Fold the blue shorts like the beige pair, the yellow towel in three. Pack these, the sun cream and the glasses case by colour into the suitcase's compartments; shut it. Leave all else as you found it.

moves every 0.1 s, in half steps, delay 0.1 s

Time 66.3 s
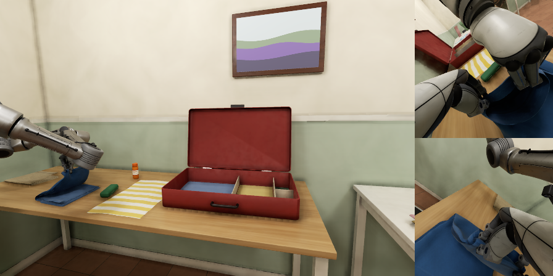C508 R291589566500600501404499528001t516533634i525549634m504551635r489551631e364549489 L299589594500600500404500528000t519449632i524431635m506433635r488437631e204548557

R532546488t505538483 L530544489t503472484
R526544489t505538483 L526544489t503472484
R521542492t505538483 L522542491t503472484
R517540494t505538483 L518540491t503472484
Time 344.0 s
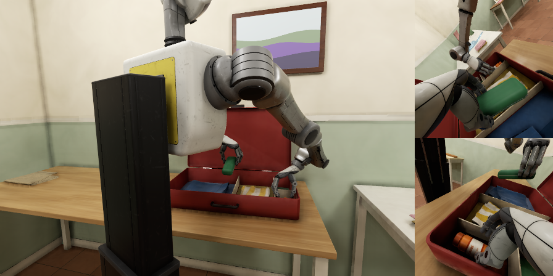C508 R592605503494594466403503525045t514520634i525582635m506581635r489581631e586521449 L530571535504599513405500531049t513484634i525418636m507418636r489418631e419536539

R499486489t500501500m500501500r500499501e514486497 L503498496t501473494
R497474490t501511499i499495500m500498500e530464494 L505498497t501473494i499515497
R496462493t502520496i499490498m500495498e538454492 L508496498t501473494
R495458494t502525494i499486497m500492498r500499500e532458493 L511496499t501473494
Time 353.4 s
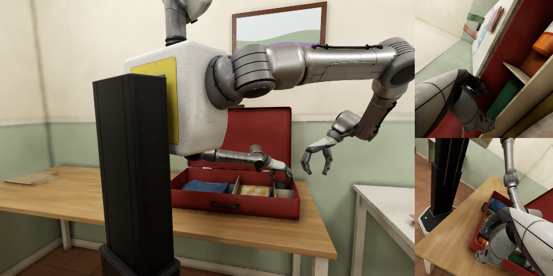C508 R612566468497600492404500529039t514523634i525578635m506579635r488579632e623471398 L602603551524587544404514525059t512489634i526414635m507414636r489413632e482548517

L497490499t500498500
R496498497 L496480500
R498498496 L496468500t500499500
R499498494 L496464500498502501500
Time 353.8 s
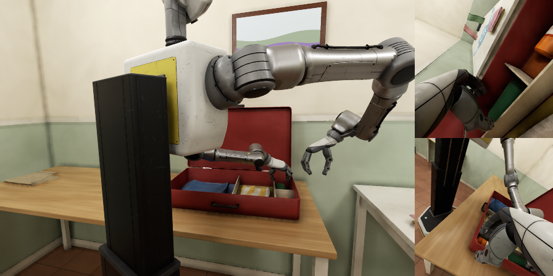C508 R612566468497600492404500529039t514523634i525578635m506579635r488579632e623471398 L602601551524587544404514525058t512486634i525413635m506413635r489412632e481548517

R499496494 L495460498
R499498494 L495458498
R499498494 L492456497500498500500
R500498491 L489452496
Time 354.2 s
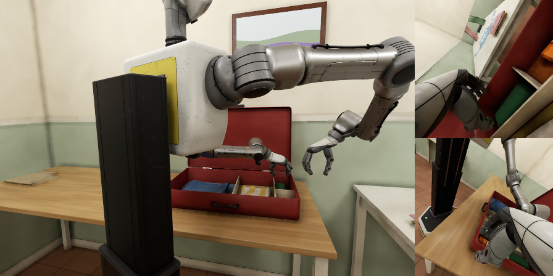C508 R613566467497600492404500529039t514523634i525578635m506579635r488579632e623471397 L601593551524587543404514526057t513486634i525413635m506413635r489412632e479546521

R500496491 L487450491501496502500
R501498488502502499500 L481448489504492503500
R501498488 L475446486504486504500
R502498486 L470444484505482506500
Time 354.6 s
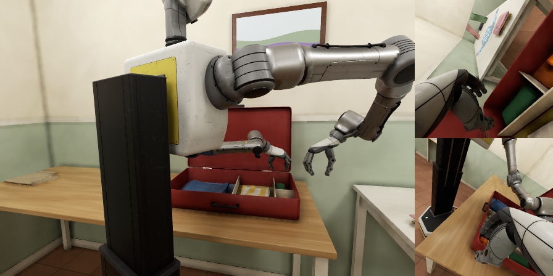C508 R613566466497600492404500529039t514523634i525578635m506579635r488579632e623471395 L599584549522587545404513523057t513486634i525413635m506412635r489412632e477545523

R502496486500502500500 L466442481505480506500
R503498483500504500500 L462442481505478506500
R503498483502504499500 L460442482507476505500
R501498484 L459440485506476504500
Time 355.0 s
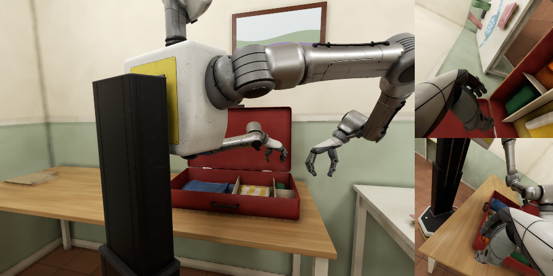C508 R615566462497600493405500531039t514523634i525578635m506579635r488579632e624470392 L591571546511585551401508508057t513486634i525413635m506412635r489412632e475547522

R499498485502502499500 L459438489504480500500
R500498482 L457438495503482496500
R500498482501504497500 L453438501503484492500
R498498483 L450438503501484484500
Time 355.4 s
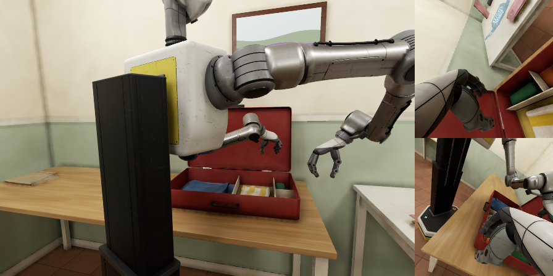C508 R615566459498600494405500532039t514523634i525578635m506579635r488579632e624470388 L584560544506584554401509496057t513486634i525413635m506412635r489412632e474548521

R498498483502504499500 L445440503500486478500
R498498483 L444440504499486471500
R498498483500502500500 L442440504498486470500
R498496483502504499500 L443442506499488467500e451522491
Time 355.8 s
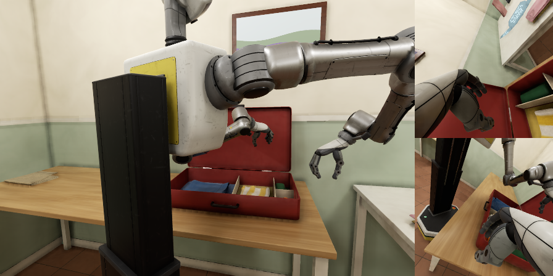C508 R616566455498600495406500535039t514523634i525578635m506579635r488579632e624469384 L572546545515583555405527485057t513486634i525413635m506412635r489412632e466552521

R498498483 L443444506500488464500e451524487
R497498481502504499500 L444444508500486464500
R497498481 L446442509498486465500
R498498483502504499500 L451444509500486469500
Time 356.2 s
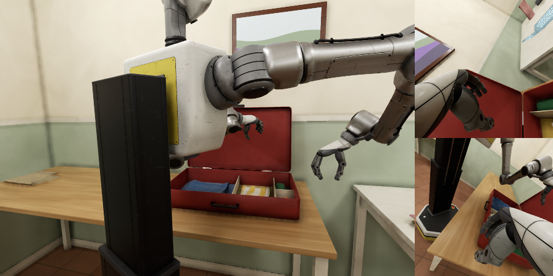C508 R616566452499600496407500537039t514523634i525578635m506579635r488579632e624468380 L562534546530578555416549476057t513486634i525413635m506412635r489412632e456557518

R496498484 L453444510501486470500
R496498484502504499500 L457446513501484475500
R496498484 L462448514500484478500
R496498484502504499500 L464448518501484479500
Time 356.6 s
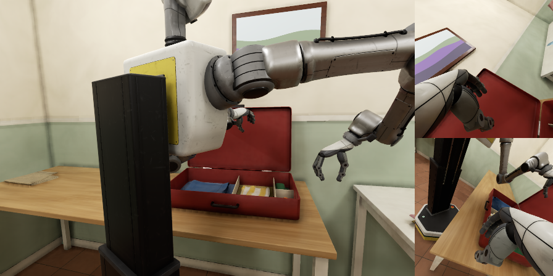C508 R616566449499600497408500539039t514523634i525578635m506579635r488579632e623468376 L553523549539571558430564468057t513486634i525413635m506412635r489412632e452561513

R496498487 L468450521501484479500
R496498487502504499500 L470452521502484481500
R496498487 L473454522503484483500e513496500
R496496487502504499500 L476458523504484485500e515494504
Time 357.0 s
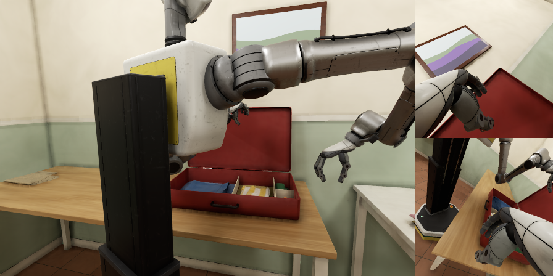C508 R615566446499600498409500541039t514523634i525578635m506579635r488579632e623467372 L548514553542566562442572462057t513486634i525413635m506412635r489412632e454562511

R495496489 L479460524502484486500
R495498489 L480462523502486486500
R496498491502502499500 L481464521503488487500
R496498491502504499500 L483470520502488490500
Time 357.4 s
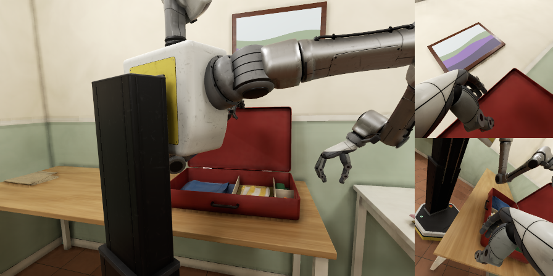C508 R615566444500600499410500543039t514523634i525578635m506579635r488579632e622466369 L544504559542561568456579457057t513486634i525413635m506412635r489412632e457562511

R496498491 L484472517502488490500
R496498491500502500500 L486474516502490490500
L490482512
L494492505
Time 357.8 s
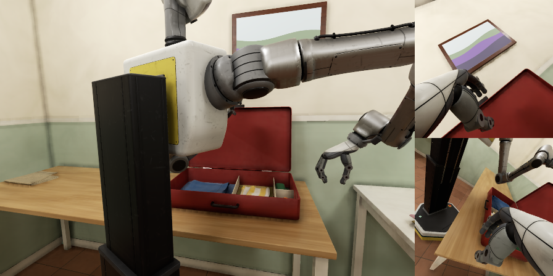C508 R615566442500600500411500545039t514523634i525578635m506579635r488579632e622466367 L542499562540558571464581455057t513486634i525413635m506412635r489412632e460561511

L495496503500498500500
L496498500
hold
L498494505498498501500t501496500i500504500m500503500r500504500
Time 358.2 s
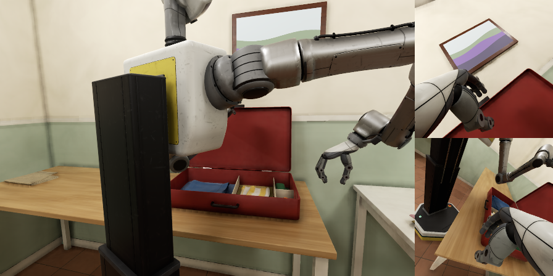C508 R615566442500600500411500545039t514523634i525578635m506579635r488579632e622466367 L541498563540557572465582454057t513486634i525413635m506412635r489412632e461560512

L499486516496496500500t501495500i500505500m500505500r500505500
L502480526492494502500i500505500r500505500
L503476532488492504500t500501500i500501500m500501500r500503500
L504472540487490504500t500493499i500504499m500501500
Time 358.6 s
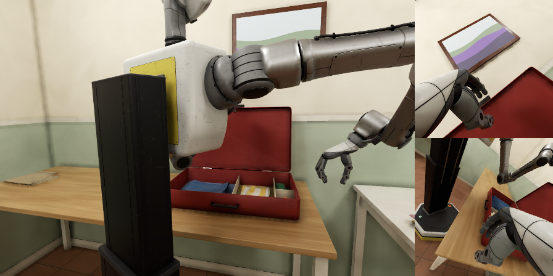C508 R615566442500600500411500545039t514523634i525578635m506579635r488579632e622466367 L542496566537561570465579450048t513482634i525418635m506417635r489417632e464558514

L504470545484490504500t500499500i500502500e544454538
L505470551482488504500t500497500i500502500
L504470556482488504500t500490498i500506499m500504499
L505474560482488504500t500500501i500499500m500501500
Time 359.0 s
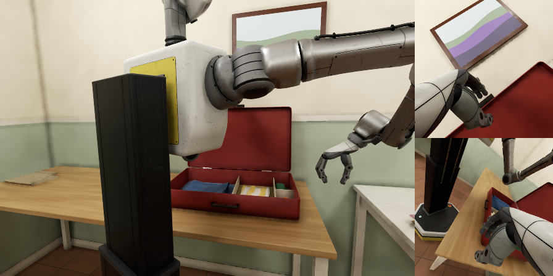C508 R615566442500600500411500545039t514523634i525578635m506579635r488579632e622466367 L544491576529570565467571438044t514479634i525420635m506418635r489418632e474549521

L504480563480486505500t500502501m500501501
L506484566480486505500i500496501
L505490569480486505500t500502500
L505494569480486505500
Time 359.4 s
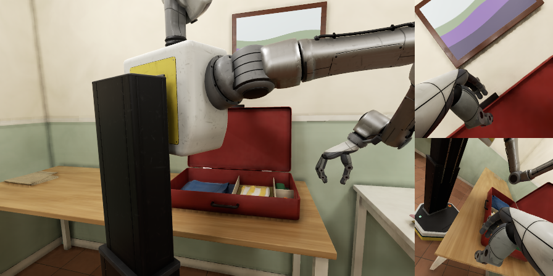C508 R615566442500600500411500545039t514523634i525578635m506579635r488579632e622466367 L546488589521580557470560426043t514478635i525419635m506419636r489418632e483538527

L503494568480486505500
L503496564484488504500
L504498556487492502500
L506506548489494501500
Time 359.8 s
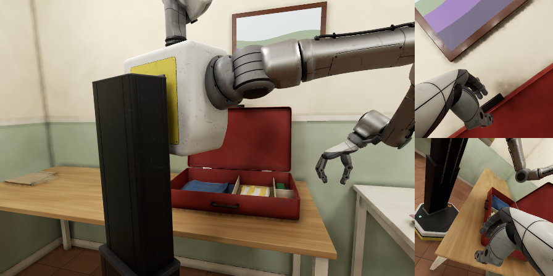C508 R615566442500600500411500545039t514523634i525578635m506579635r488579632e622466367 L547488601514587547475549417044t514479634i525419636m506419636r489418632e488527532

L505514542492496502500
L504518534
L501520529498498501500
L500514518
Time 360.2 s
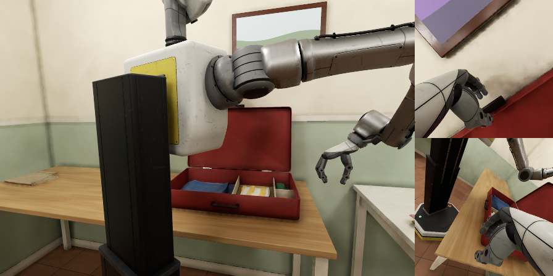C508 R615566442500600500411500545039t514523634i525578635m506579635r488579632e622466367 L549491610511590542477543413044t514479634i525419636m506419636r489418632e490521534

L497506508
hold
hold
hold
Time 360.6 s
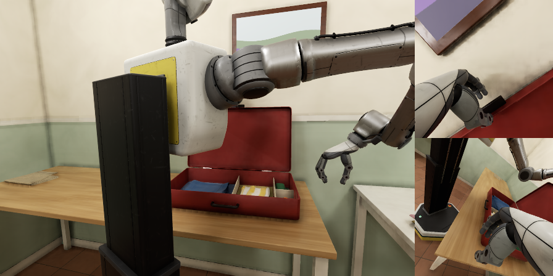C508 R615566442500600500411500545039t514523634i525578635m506579635r488579632e622466366 L549492612510590542477543413044t514479634i525419636m506419636r489418632e490521535

hold
hold
L496500500
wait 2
L496500500
L497506499497500499500
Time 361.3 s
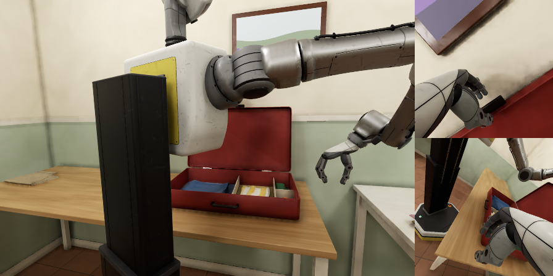C508 R615566442500600500411500545039t514523634i525578635m506579635r488579632e622466367 L549492612510590542477543413044t514479634i525419636m506419636r489418632e490522534

L497510499
L495514498
L495516498500502500500
L495518498e489510501
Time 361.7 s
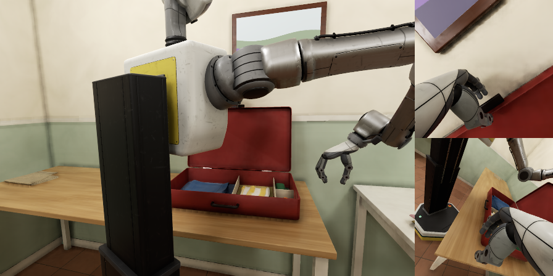C508 R615566442500600500411500545039t514523634i525578635m506579635r488579632e622466367 L549495612510591541477542412044t514479634i525419636m506419636r489418632e489523534

L496520497
L495524498
L496526497
L496528496
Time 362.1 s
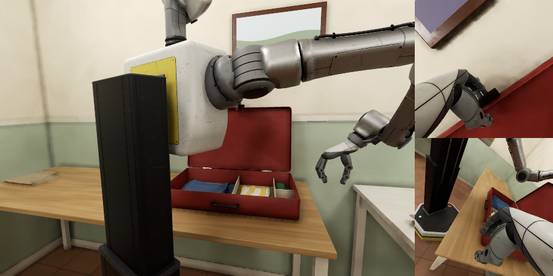C508 R615566442500600500411500545039t514523634i525578635m506579635r488579632e622466367 L549498612511591541477542412044t514479634i525419636m506419636r489418632e487526533

L494528492
L493520486
L490508480
L490500471
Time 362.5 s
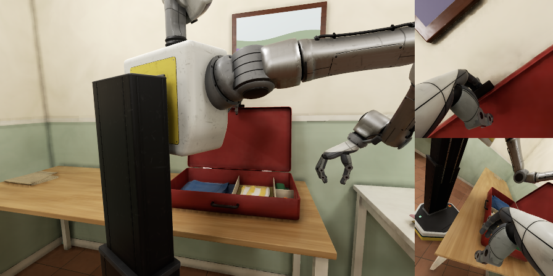C508 R615566442500600500411500545039t514523634i525578635m506579635r488579632e622466367 L549504611511591541477542412044t514479634i525419636m506419636r489418632e486530531

L488496463i500502500r500502499
L488494459i500503500m500501499r500503499
L487494460
L487492460i500503499r500503500
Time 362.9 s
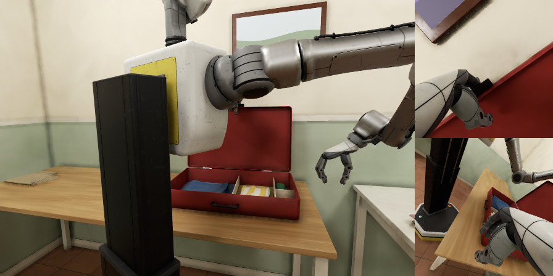C508 R615566442500600500411500545039t514523634i525578635m506579635r488579632e622466366 L547504604511591541477542413045t514479634i525418636m506419636r489417631e485533529

L487492462i500503499r500504500
L487494460
L487494460502500499500m500501500
L485496461e494514492
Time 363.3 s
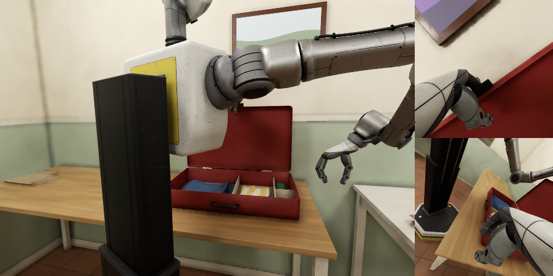C508 R615566442500600500411500545039t514523634i525578635m506579635r488579632e622466367 L545503596511591541477542412044t514479634i525420635m506419635r489419631e486536526

L485496461502500499500e487510500
L484496459502502499500e485510501
L484498459e482508504
L485498461502502499500e487510500
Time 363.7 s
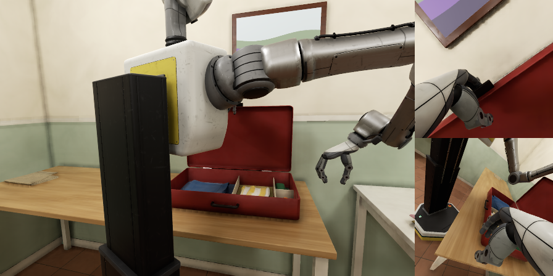C508 R615566442500600500411500545039t514523634i525578635m506579635r488579632e622466366 L543503588512590543476544414043t514479634i525420635m506419635r489419631e483539525

L487498460502502499500i500501500e492512493
L487500460504502498500
L487502462
L486504462504502498500r500501500
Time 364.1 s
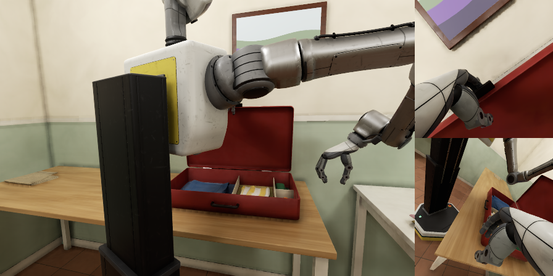C508 R615566442500600500411500545039t514523634i525578635m506579635r488579632e622466367 L541503580513589544475546415043t514479634i525419635m506419635r489420631e481542524

L487504464504502500500
L487504466504500500500
L487504469504500498500r500500499
L487506469504502498500i499502500
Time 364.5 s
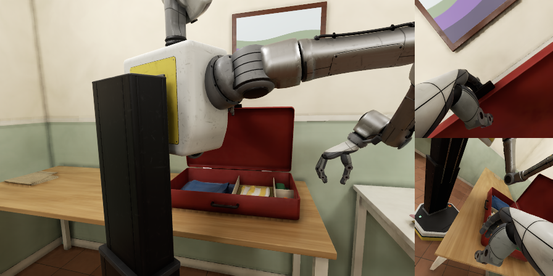C508 R615566442500600500411500545039t514523634i525578635m506579635r488579632e622466367 L539504573514587547475549417044t514479634i525419635m506419635r489420631e479546521

L487506470
L488506472502502499500
L489506474502502499500i500502500
L489506474504502498500r500500501
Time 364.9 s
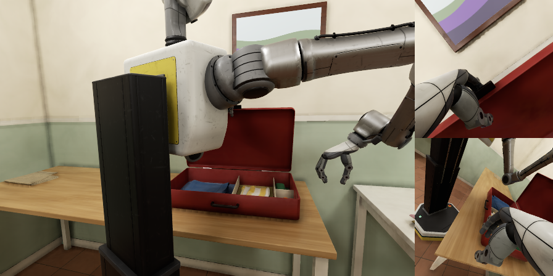C508 R615566442500600500411500545039t514523634i525578635m506579635r488579632e622466367 L537505568516586549474551418044t514479634i525419635m506419635r489419631e478549518

L491506478
L490506480502502499500
L491504482
L492504484502502499500
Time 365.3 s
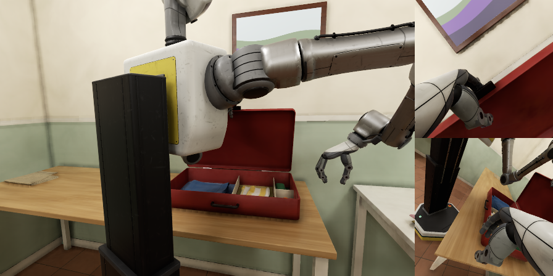C508 R615566442500600500411500545039t514523634i525578635m506579635r488579632e622466367 L536507563517585550474553420044t514479634i525419636m506419635r489419631e476552515

L493504486
hold
hold
hold
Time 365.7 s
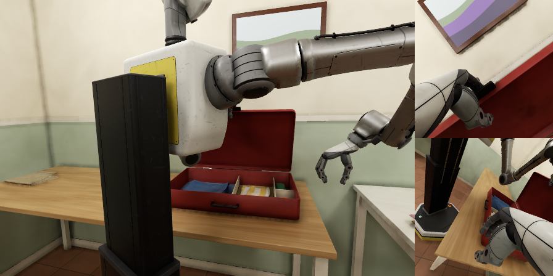C508 R615566442500600500411500545039t514523634i525578635m506579635r488579632e622466367 L535508560518584551473554420044t514479634i525419636m506419635r489419632e475553514

L496502491e496500504
L494502483503500501500e496504500
L493504477e496508493
L494504474502502499500
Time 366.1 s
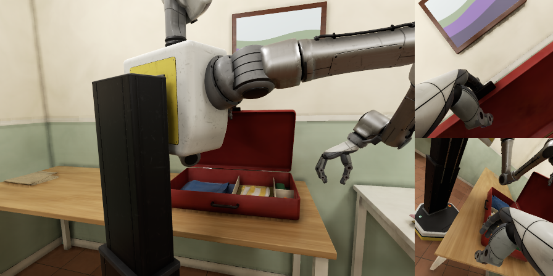C508 R615566442500600500411500545039t514523634i525578635m506579635r488579632e622466367 L535508558518584552473555421044t514479634i525419636m506419635r489419632e475554514

L492506470502502499500
L491508469502502499500i500503499
L492510466503502501500
L491510464504502500500
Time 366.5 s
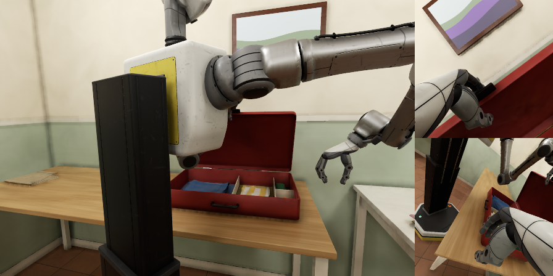C508 R615566442500600500411500545039t514523634i525578635m506579635r488579632e622466367 L534510552519583553472556422043t514479634i525420635m506420635r489419632e473556511

L491512464504502498500
L490514462504504498500i500501500
L489518461
L487520460504504498500
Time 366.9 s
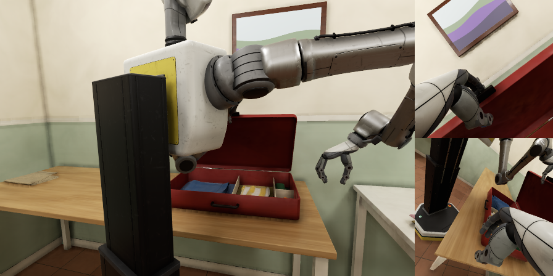C508 R615566442500600500411500545039t514523634i525578635m506579635r488579632e622466367 L532513545520581555471559424043t514479634i525420635m506420635r489419632e471560506

L487524460504504498500i500501500e468520480
L487526460505504497500
L487530460505506497500i501500500
L487532460505506497500
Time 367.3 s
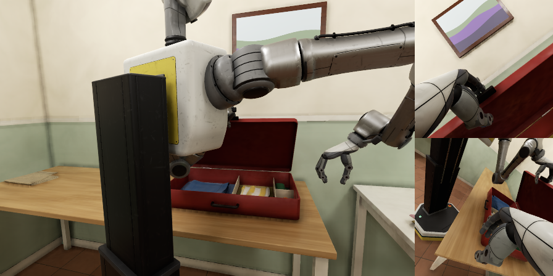C508 R615566442500600500411500545039t514523634i525578635m506579635r488579632e622466367 L530518536523578557470562427043t514479634i525420635m506420635r489419632e465564502

L487534460504506498500
L487536460504506498500
L487538460505506497500i499501500
L487540460505506497500e441518476
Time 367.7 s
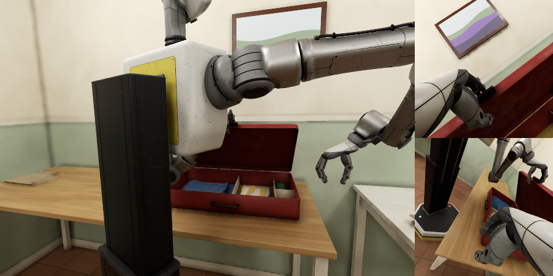C508 R615566442500600500411500545039t514523634i525578635m506579635r488579632e622466367 L528525528527576559468565431043t514479634i526420635m506420635r489419632e455569495

L487540462505506497500i499500500
L488542463505506497500
L487542464505506497500
L487544464505506497500
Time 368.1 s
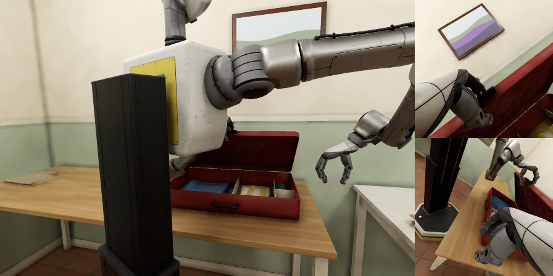C508 R615566442500600500411500545039t514523634i525578635m506579635r488579632e622466367 L526533520531573561467569435043t514479634i524420635m506420635r489419632e442573489

L487544466507506496500e437502487
L488544468507506496500e440498492
L489544470505506497500e445496492
L488544472504506496500e449496492
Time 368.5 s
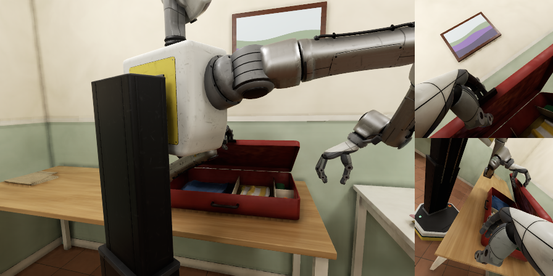C508 R615566442500600500411500545039t514523634i525578635m506579635r488579632e622466367 L525542513535569564466573440043t514479634i524420635m506420635r489419632e429574486

L489546474503506496500e454494494
L491544478504506498500
L491542478504506498500
L492540479503504496500
